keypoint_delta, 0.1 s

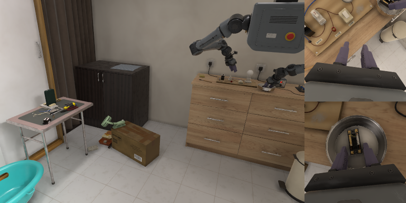R 1080 495 1672, 3 78 63, 100 0 -5, 42. L 774 369 1751, 54 83 17, 30 0 -96, 34. Base. Camera 733, 1 38 93, 100 -3 0

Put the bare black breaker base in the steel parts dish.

R500468494500500501500500501 L500500500 B500500500
